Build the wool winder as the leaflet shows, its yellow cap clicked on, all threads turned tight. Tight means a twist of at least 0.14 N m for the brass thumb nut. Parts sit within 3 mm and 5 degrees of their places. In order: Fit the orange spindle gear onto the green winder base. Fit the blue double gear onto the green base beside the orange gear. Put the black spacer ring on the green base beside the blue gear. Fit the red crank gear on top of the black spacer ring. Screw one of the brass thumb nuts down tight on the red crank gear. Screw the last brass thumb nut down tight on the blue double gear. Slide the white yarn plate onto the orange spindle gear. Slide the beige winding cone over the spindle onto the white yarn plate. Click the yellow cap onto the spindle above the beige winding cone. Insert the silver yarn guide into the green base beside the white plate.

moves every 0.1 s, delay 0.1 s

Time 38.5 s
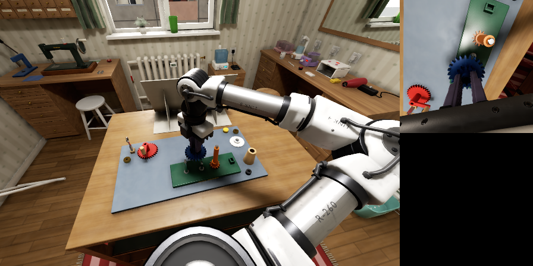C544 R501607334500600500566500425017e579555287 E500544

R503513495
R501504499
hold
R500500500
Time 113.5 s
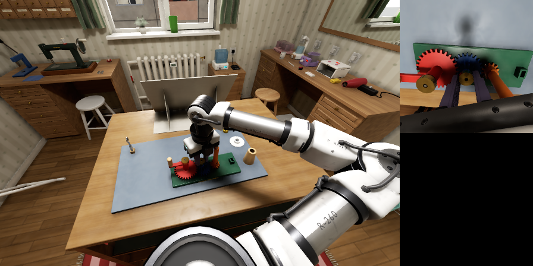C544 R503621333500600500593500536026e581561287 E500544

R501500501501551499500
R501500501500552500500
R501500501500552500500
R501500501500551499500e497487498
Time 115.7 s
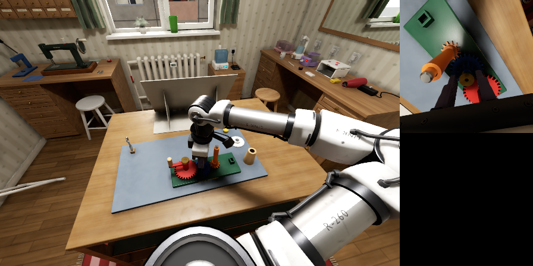C544 R503621332500600501489501401036e580553285 E500544

R499500500500467500500
R499500500500454499500
R500501500500448499500e503519506
R500501500500446500500
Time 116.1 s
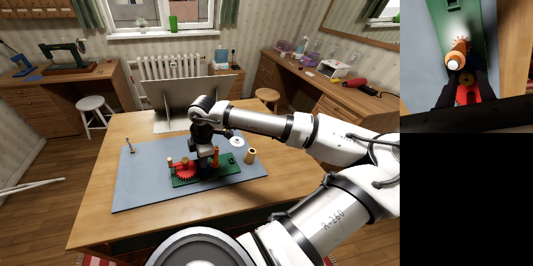C544 R503621333501600501548500412036e581558287 E500544

R500500500500446500500
R500500500500446500500
R500500500500446500500
R500500500500447500500e502519504
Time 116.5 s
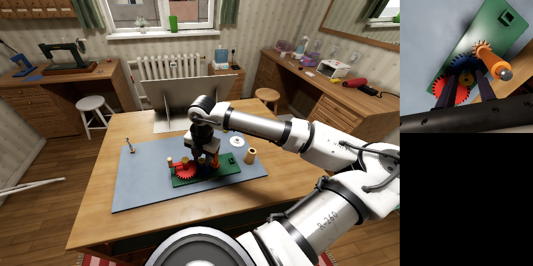C544 R503621333500600501597500475036e582565288 E500544

R500500500500447500500
R500501500500446500500
R500500500500446500500
R500500500500446500500
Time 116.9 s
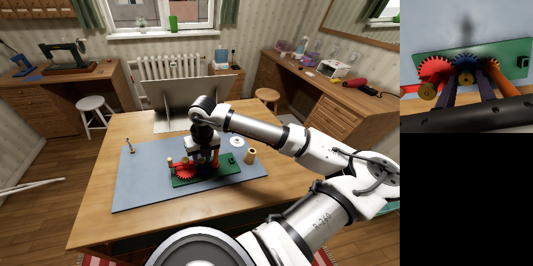C544 R503621333500600501586500552036e582572289 E500544

R500500500500447500500
R500500500500447500500
R500500500500446500500e499496500
R500500500500446500500
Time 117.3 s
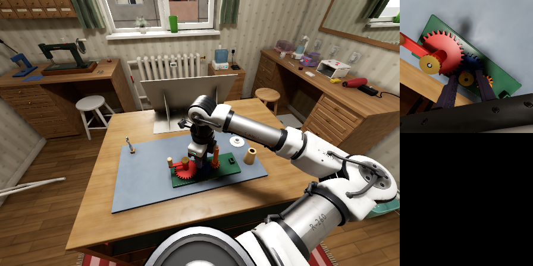C544 R503621333500600501522499597036e582575290 E500544

R500500500500446500500
R500501500500446500500e499506502
R500500500500447500500e499491499
R500499500500447500500
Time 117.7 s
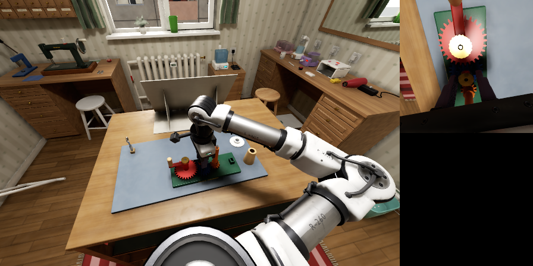C544 R503621333500600501445500584036e582575290 E500544

R501500500500446500500
R500501500500446500500e500500500
R500500500500446500500e500490498
R500499499500446500500
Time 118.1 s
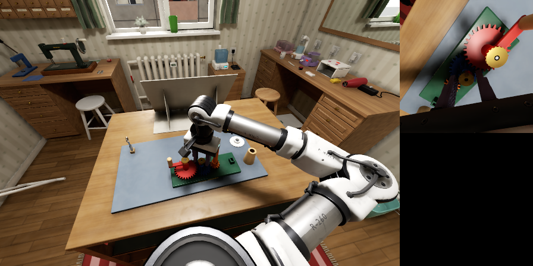C544 R503621333500600501402500519036e582574290 E500544

R500500500500447500500
R500501501500447500500
R500500500500446500500
R500500500500450500500
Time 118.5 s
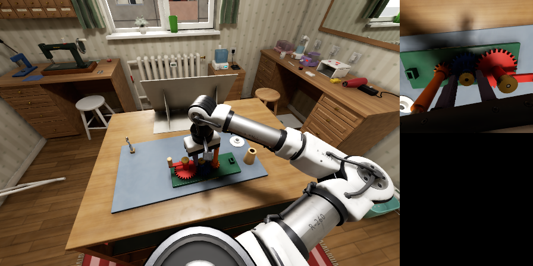C544 R503621333500600501418500443036e582579291 E500544

R500500500500469499500
R500500500500488500500
R500500500500498500500
R500500500500500500464
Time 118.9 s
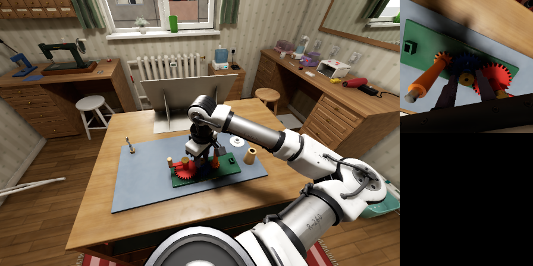C544 R503621333500600501438501422036e582580291 E500544

hold
hold
hold
hold
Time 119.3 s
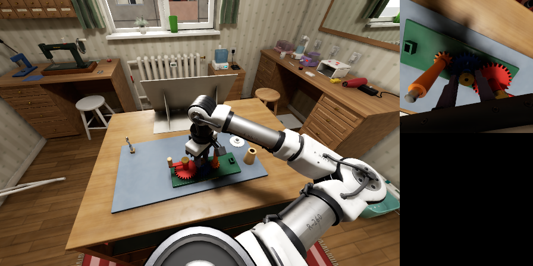C544 R503621333500600501438501422026e582580291 E500544

hold
R500500500500503500500
R500500500500514500500
R500500500500528500500
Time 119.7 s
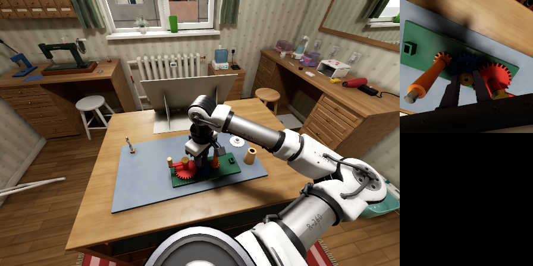C544 R503621333500600501431501428026e582580291 E500544

R500500500500540500500
R500500500500548500500
R500500500500552500500
R500500500500553500500
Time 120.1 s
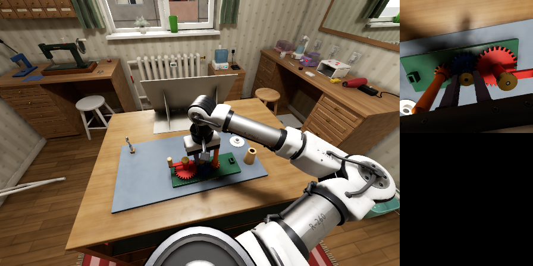C544 R503621333500600500401500487026e582575290 E500544

R500500500500553500500
R500500500500553500500
R500500500500552500500
R500500500500552500500
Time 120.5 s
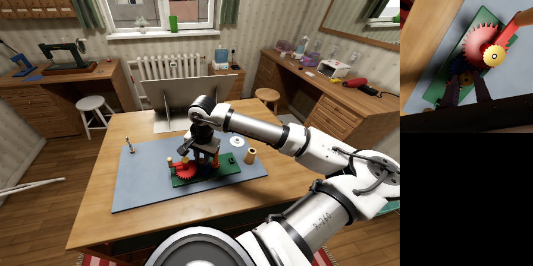C544 R503621333500600500421500561026e582569289 E500544

R500500500500553500500
R501500500500553500500
R501500500500553500500
R501499500500553500500
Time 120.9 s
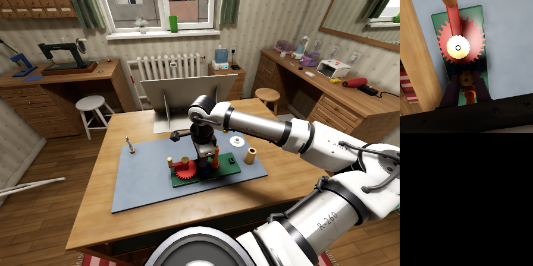C544 R503621333500600500487500599026e582563287 E500544

R500499500500553500500
R500499500500552499500
R501499500500552500500
R501499500500553500500
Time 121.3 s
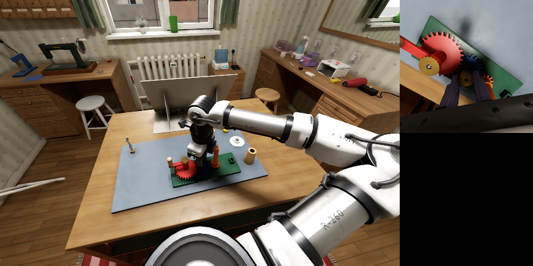C544 R503621332500600500561500579026e580555285 E500544

R501499500500553499500e498494500
R501499500500553500500e501504501
R500499500500553500500
R500499500500552500500e499500501
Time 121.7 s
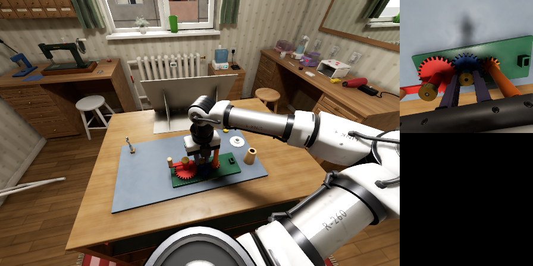C544 R503621332500600501599500512026e580553285 E500544

R501499500500552500500e499502501
R501499500500553500500e498497500
R501499500500553500500e499501501
R500499500500553500500e499498500
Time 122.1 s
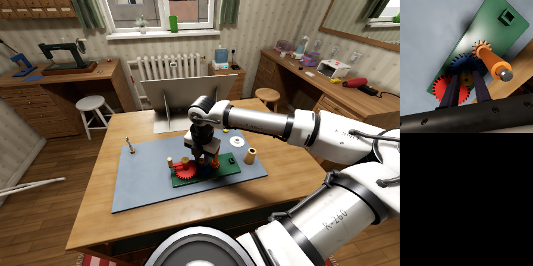C544 R503621332500600501579500439026e580553285 E500544

R500499500500553500500e500504502
R500499500500553500500e500502501
R501499500500552500500
R501499500500549500500
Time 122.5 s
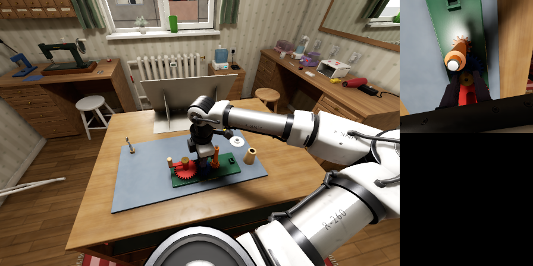C544 R503621332500600501512500401026e579552285 E500544

R501499501500531500500
R500499501500511500500
hold
hold
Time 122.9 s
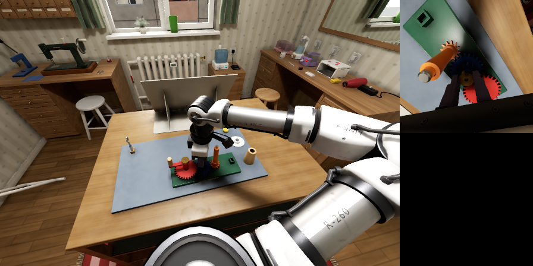C544 R503621332500600500484500401026e578549284 E500544

R501499500500500500510
hold
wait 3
R500499500
R500500500500498500500
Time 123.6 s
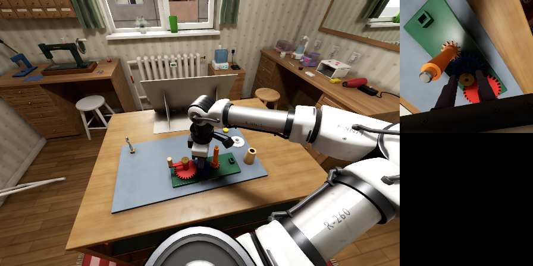C544 R503621332500600500484500401036e578549284 E500544

R500501500500492500500
R500501500500483500500e503510503
R499501500500467500500
R499500500500454500500
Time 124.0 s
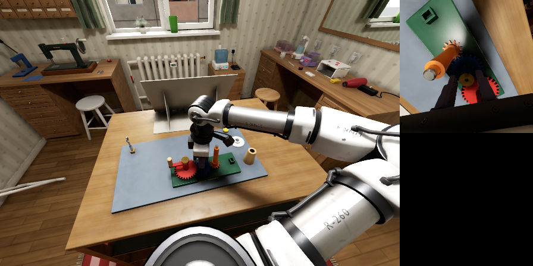C544 R503621333500600500503500400036e580552285 E500544

R500500500500448500500
R500500500500446500500
R500500500500446500500e504520504
R500500500500447500500
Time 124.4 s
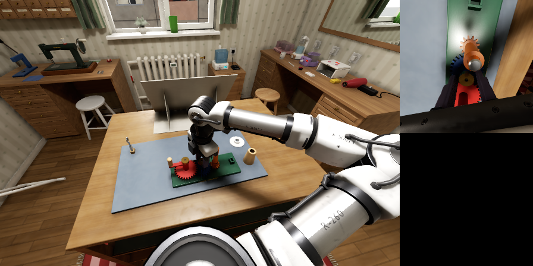C544 R503622333500600500573500431036e581560287 E500544

R500500500500447500500
R500500500500446500500
R500500500500446500500
R500501500500446500500e501517504
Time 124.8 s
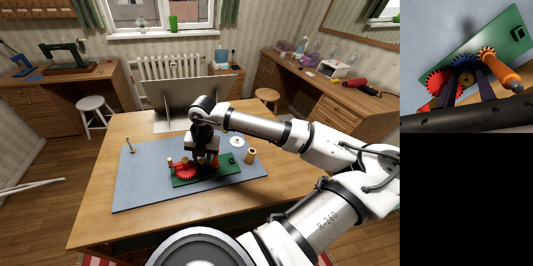C544 R503621333500600500600500504036e582567288 E500544

R500501500500446500500
R500500500500447500500
R500500500500447500500
R500500500500446500500
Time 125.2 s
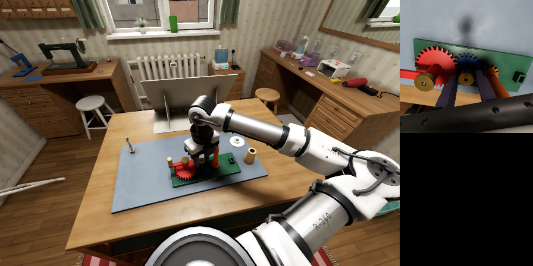C544 R503621333500600500567500574036e582573290 E500544

R500500500500446500500
R500500500500446500500e500499500
R500500500500446500500
R500500499500447500500
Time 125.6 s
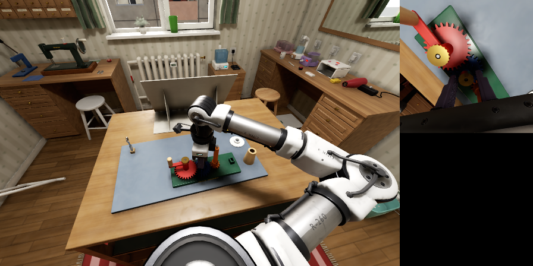C544 R503622333501600501492500600036e582575290 E500544

R500501500500447500500
R500500500500446500500e499491499
R500499500500446500500
R500499500500446500500
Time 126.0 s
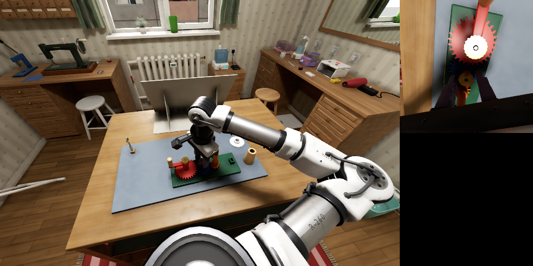C544 R503622333501600501423500564036e582575290 E500544

R500501500500446500500
R500501500500447500500e499492499
R500500500500447500500
R500499500500446500500
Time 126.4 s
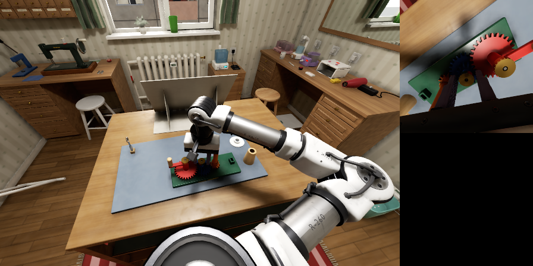C544 R503621333500600501401500489036e582575290 E500544

R500500500500446500500
R500500500500450500500
R500500500500469500500
R500500500500489499500
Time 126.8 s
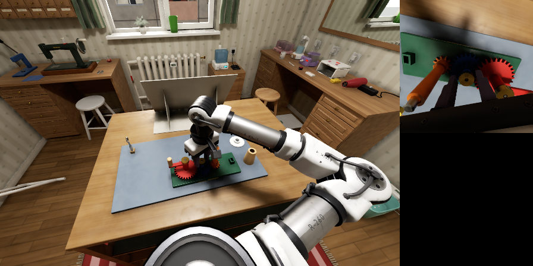C544 R503621333500600501434500425036e582579291 E500544

hold
R500500500500500500464
hold
hold
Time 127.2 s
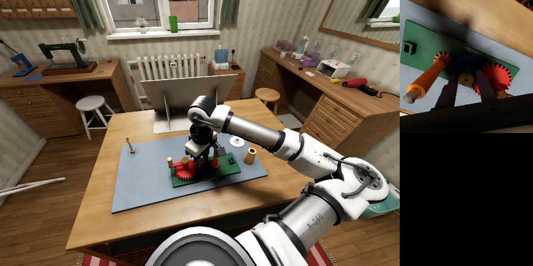C544 R503621333500600501437501422036e582579291 E500544

hold
hold
hold
R500500500500502500500
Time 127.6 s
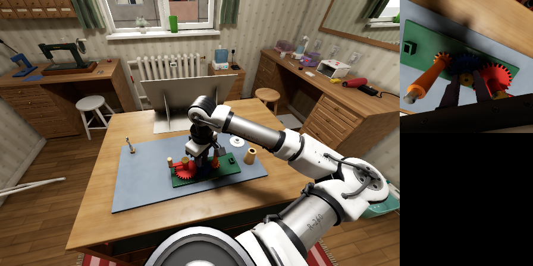C544 R503621333500600501437501422026e582579291 E500544

R500500500500514500500
R500500500500528500500
R500500500500540500500
R500500500500548500500
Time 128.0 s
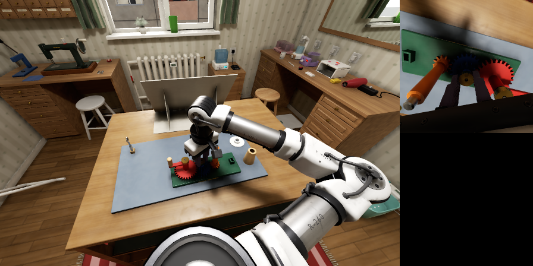C544 R503621333500600501418501443026e582577291 E500544

R500500500500552500500
R500500500500553500500
R500500500500553500500
R500500501500552500500
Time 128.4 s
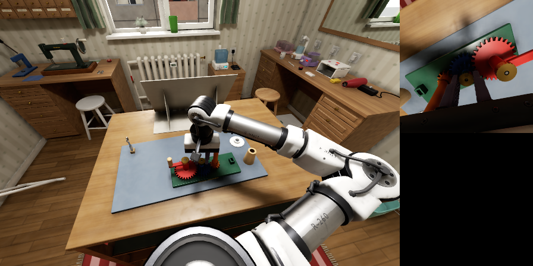C544 R503621332500600500401500516026e582571289 E500544

R500500501500552500500
R501500501500553500500
R501500500500553500500e498480495
R501499500500553499500
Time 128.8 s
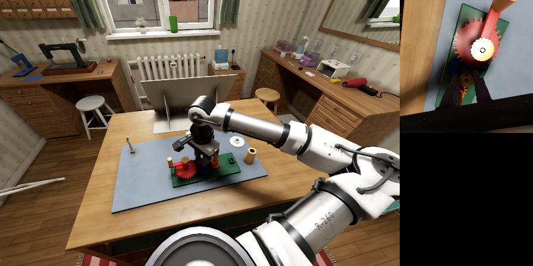C544 R503622333500600500442500581026e582564288 E500544

R501499500500553499500
R501499500500553500500
R501499500500553500500
R501499500500552499500
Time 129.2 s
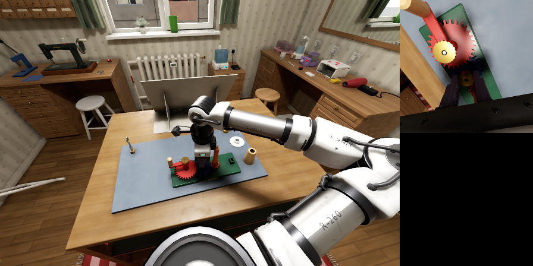C544 R503622332500600500517500599026e581557286 E500544

R501499500500552499500
R501499500500553500500e498498500
R501499500500553500500e499502501
R501499500500553499500e499496500
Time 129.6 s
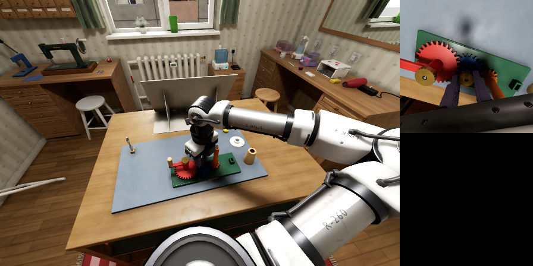C544 R503622332500600500582500558026e580553285 E500544

R501499500500553500500e500501500
R501499500500552500500e500499499
R501499500500552500500e500505502
R500499500500553500500e500502501
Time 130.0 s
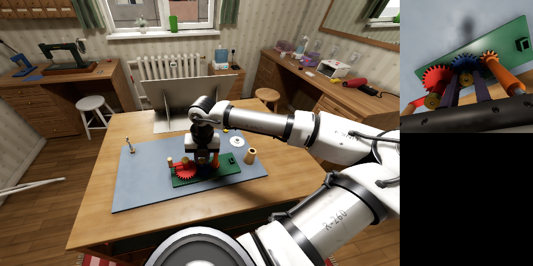C544 R503622332500600501599500483026e580554285 E500544

R500499500500553500500e498496500
R500499500500553500500e500501501
R500499500500553500500
R500499500500552500500e496488498
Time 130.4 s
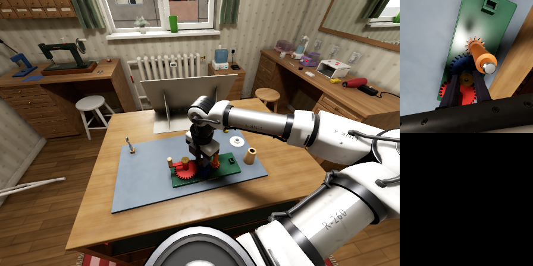C544 R503622332500600501557500418026e580553285 E500544

R500499500500552500500e498495499
R500499500500549500500e501503500
R500499500500531500500
R500499500500512500500
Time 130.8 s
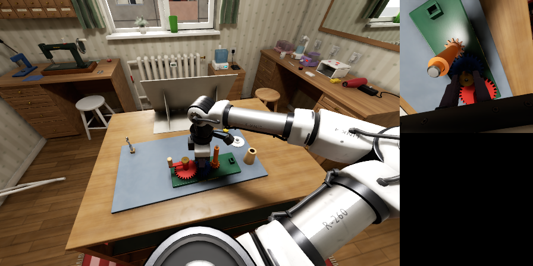C544 R503621332501600500489501401026e579552285 E500544

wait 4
R500498501
hold
hold
R500500500
hold
hold
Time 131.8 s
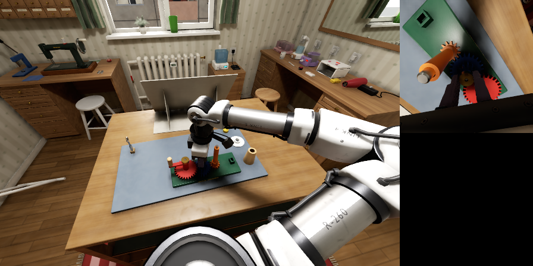C544 R503622332501600500484501401026e579551285 E500544

hold
R500500500500500500510
hold
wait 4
R500500500500497500500
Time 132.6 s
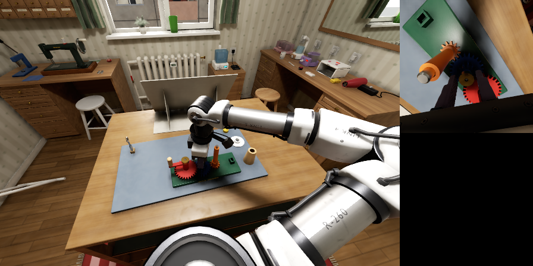C544 R503622332501600500484501401036e579551285 E500544

R500499500500490500500
R500499500500478500500
R500499501500463500500
R500500500500451500500
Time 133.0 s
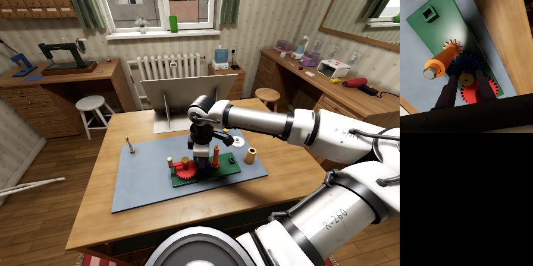C544 R503621332501600500508500400036e580554286 E500544

R500500500500447500500e505521504
R500500500500446500500
R500500500500446500500
R500500500500447500500
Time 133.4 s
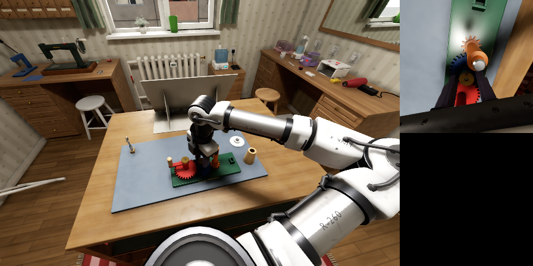C544 R503621333500600501577500436036e582562287 E500544

R500500500500447500500
R500500500500446500500e501516504
R500500500500446500500
R500501500500446500500
